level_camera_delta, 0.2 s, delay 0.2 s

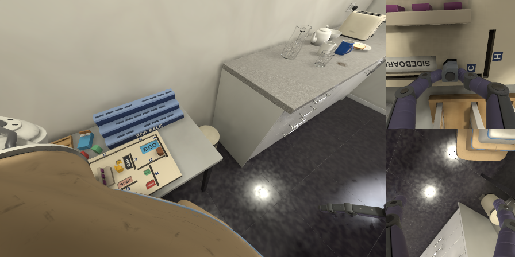R 393 383 14, 0 100 0, -88 0 48, 126, tips 0 -74 146, 0 74 147. L -470 619 141, -1 100 0, 53 1 -85, 15, tips 0 15 145, 0 -17 146. Base. Head 29 52. Camera 663, 0 79 62, 100 0 0

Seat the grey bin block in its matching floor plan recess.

R500500500t500500500i500500500 L502501501500499500485t500475486i500538478 B500500500 E499500
